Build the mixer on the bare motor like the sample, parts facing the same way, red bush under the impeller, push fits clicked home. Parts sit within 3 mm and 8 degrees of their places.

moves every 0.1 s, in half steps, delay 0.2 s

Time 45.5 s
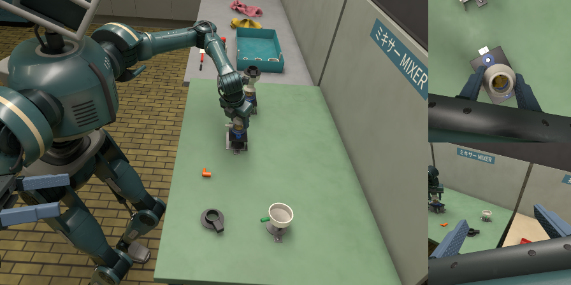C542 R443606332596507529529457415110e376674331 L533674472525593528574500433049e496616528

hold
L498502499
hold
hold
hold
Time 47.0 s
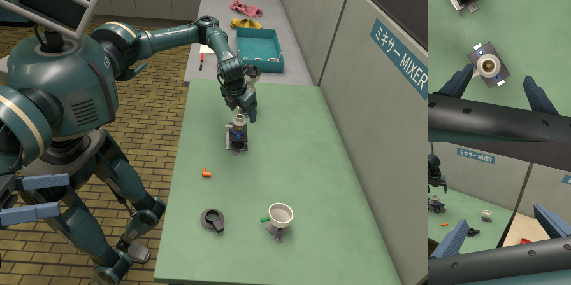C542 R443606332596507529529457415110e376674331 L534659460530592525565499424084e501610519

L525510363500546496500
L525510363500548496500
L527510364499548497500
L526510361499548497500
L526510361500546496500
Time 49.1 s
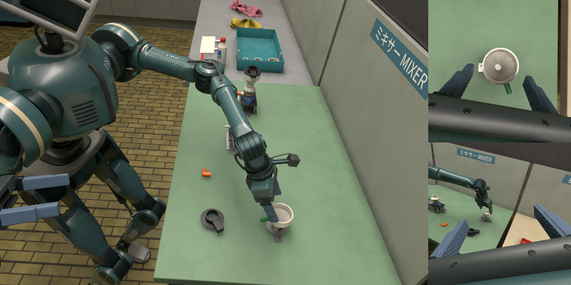C542 R443606332596507529529457415110e376675330 L553674378544589489477499403084e501620453

L514528497
L509514499
hold
hold
hold
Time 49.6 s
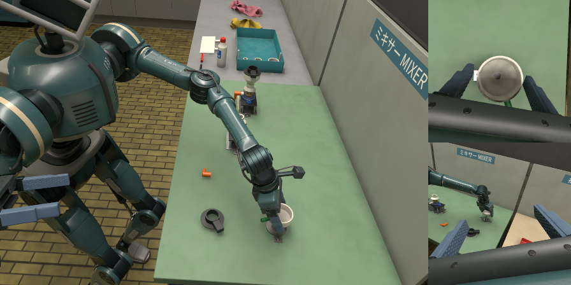C542 R443606332596507529529457415110e376675330 L557681377544589490479499402084e499623449

L500500500500500500460
L500500500500500500460
L500500500500500500460
L500500500500500500460
L500500500500500500490
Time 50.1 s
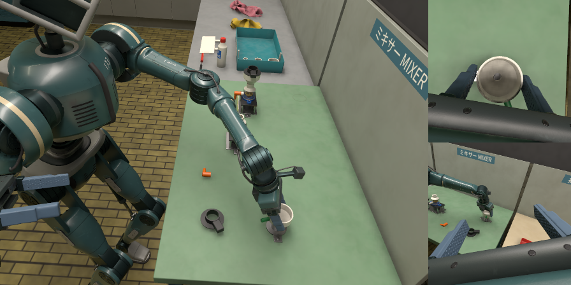C542 R443606332596507529529457415110e376675330 L557681377544589490479499402067e499623449

L500500500500500500490
L500500500500500500490
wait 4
L500486500
L500472500
L500458500
L499454502
L500446506500504500500
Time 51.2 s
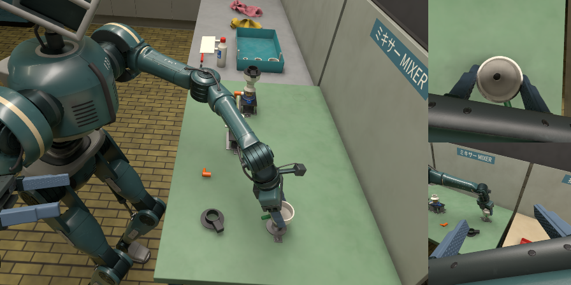C542 R443606332596507529529457415110e376675330 L557676377544589490479499402066e499621449

L499446519500510500500
L496456546500524500500
L490472574500540500500
L486480600499554502500
L483480619501564503500
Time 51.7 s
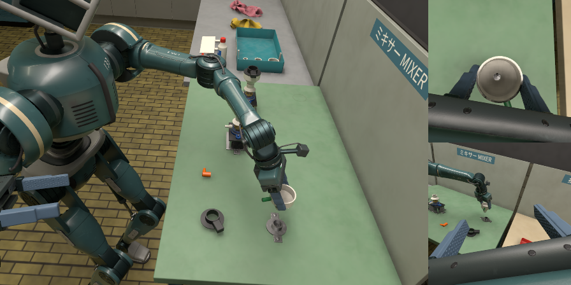C542 R443606332596507529529457415110e376675330 L556665385542589483463500407066e506614465

L479480626501568503500
L479478626500570500500e489498656
L478480625500568500500
L477480627501568503500
L476482629501570503500
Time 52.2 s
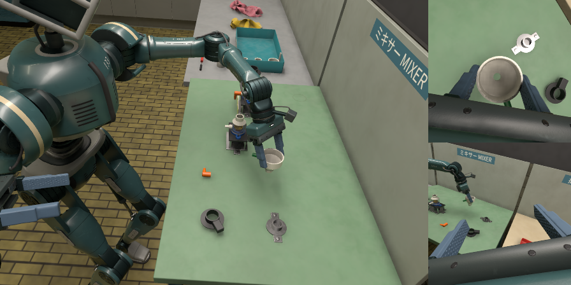C542 R443606332596507529529457415110e376674332 L550659417526589462417500444066e506614506

L478478630499570502500
L477480631500570500500
L477480631500570500500
L477480631499568502500
L478480630501566503500
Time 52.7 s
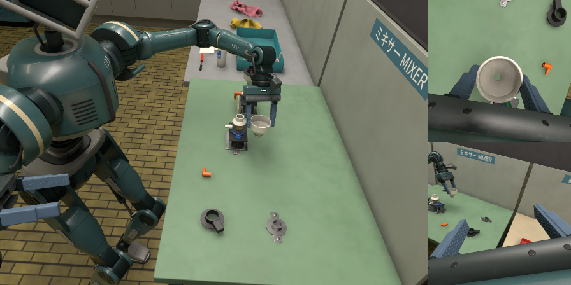C542 R443606332596507529529457415110e376674332 L544653451500589455400501503066e494615531

L480482620502562501500
L484484600500552500500
L489488571499536502500
L492494544501522503500
L497498523502512501500
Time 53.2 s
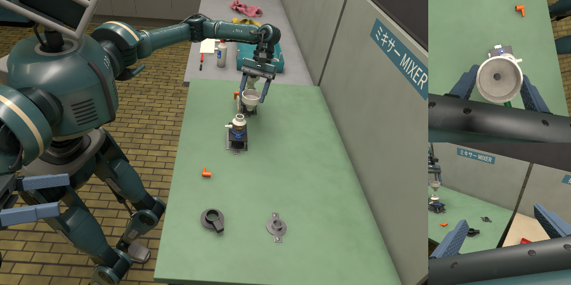C542 R443606332596507529529457415110e376674332 L538649479478589461413500550066e487615538

hold
hold
hold
L493502491
L487504479
L479504467
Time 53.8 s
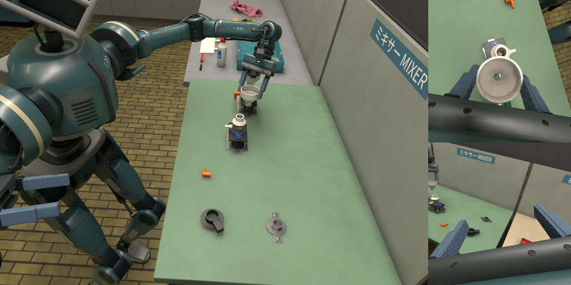C542 R443606332596507529529457415110e376674332 L538648481476589462415500553066e487615539

L474504459
L472506458
L474506463
L484510476
L494516489
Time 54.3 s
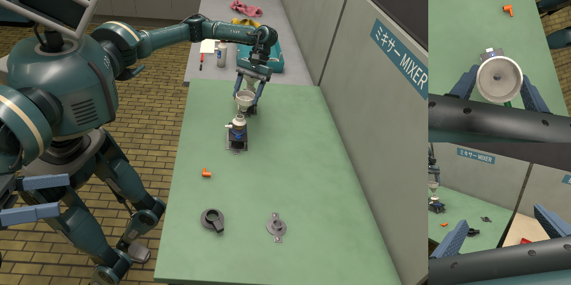C542 R443606332596507529529457415110e376674332 L532650472476590462415500553066e488615538

L499520497
L500520500
L500518500
L500518500
L500510500
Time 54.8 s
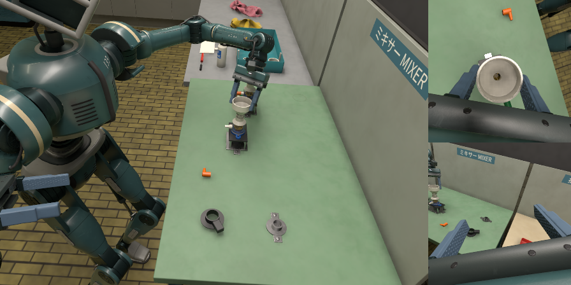C542 R443606332596507529529457415110e376674332 L531654469476589462415500553066e487617538

hold
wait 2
L500508500
L502514501
L502522501
L503528499503500499500
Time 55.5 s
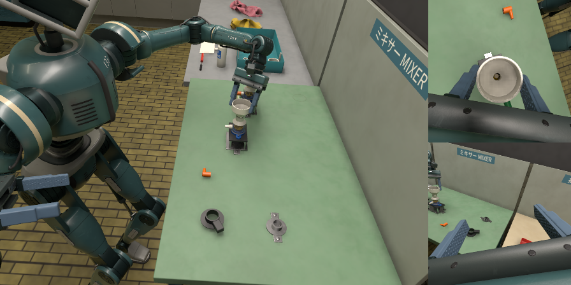C542 R443606332596507529529457415110e376674332 L531656469476589462415500553066e487617539

L503534499e499502502
L504538500e499500502
L504538500
hold
hold
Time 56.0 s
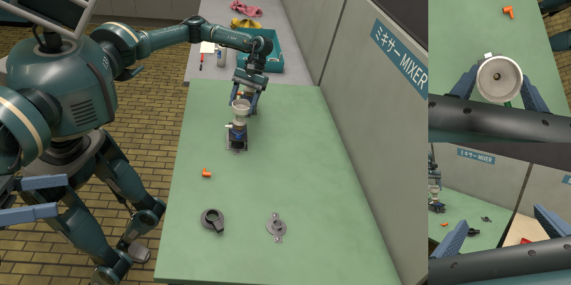C542 R442606332596506529529457415110e376675331 L531656469476589462415500553066e487616538

L503530499
L503522499
L502512501500500500500
L500502500
L501496498
L501492498
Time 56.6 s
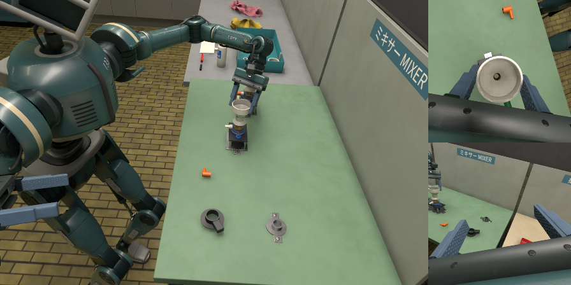C542 R443606332596507529529457415110e375675330 L531656469476589462415500553066e487616539

hold
hold
L500500500
L500504500498500499514
hold
L500504500500500500500
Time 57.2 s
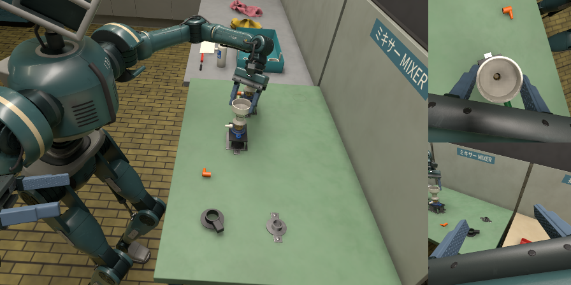C542 R443606332596507529529457415110e376675330 L531656469476589462415500553067e487616539

L500502500
hold
hold
L502486501
L503470503
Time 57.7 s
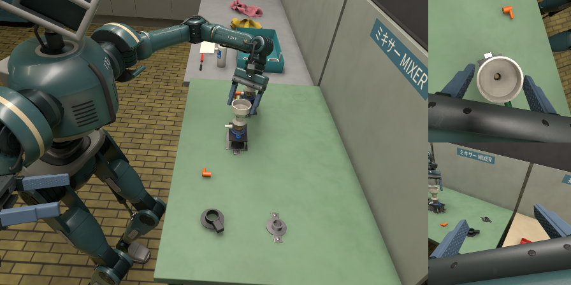C542 R443606332596507529529457415110e376675330 L531656469476589462415500553080e487616539

L503456503
L502454501500498500476
L496470483500490500500
L488492460500480500500
L479516432502468501500
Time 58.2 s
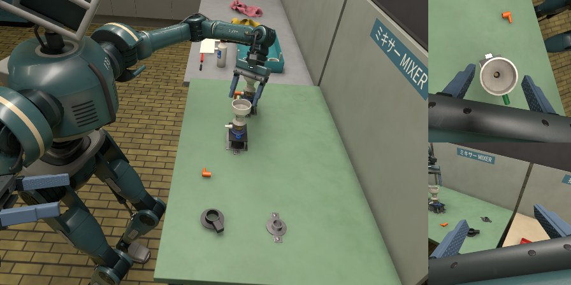C542 R443606332596507529529457415110e376675330 L531647467478589461413500549065e488614538

L471530410502458501500
L466538390503450499500
L465540383503446499500e527502468
L462542380500444500500e535498452
L462542380500442500500
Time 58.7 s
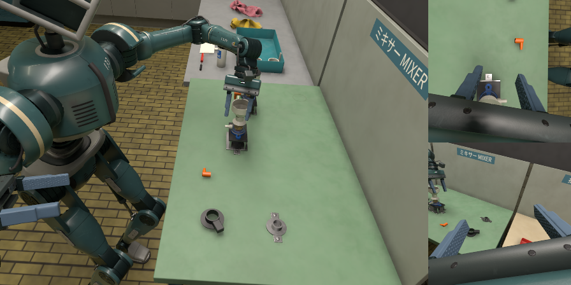C542 R443606332596507529529457415110e376675331 L524654444493590458401500515056e492615533

L461542382500442500500
L460542379502442501500
L460544379502442501500
L463542382501442498500
L462542384501440498500
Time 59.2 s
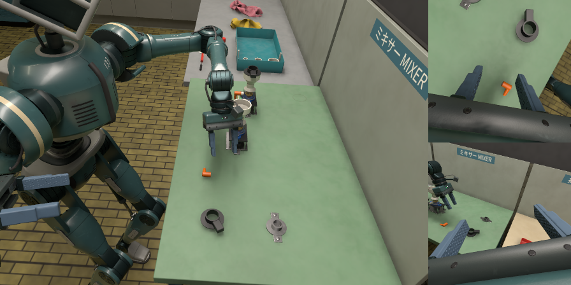C542 R443606332596507529529457415110e376675331 L513666410516591461408499460056e505616510

L462540389500444500500
L470544407500454500500e499516369
L479544431500464500500e491518403
L491540459500478500500
L498534484
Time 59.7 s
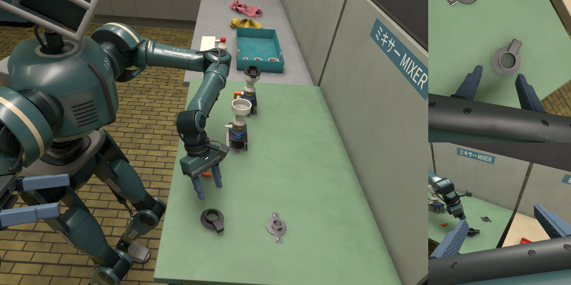C542 R443606332596507529529457415110e375675331 L506676387530591471431500428056e508621475

L502522496
hold
L500500500500500500500
hold
hold
hold
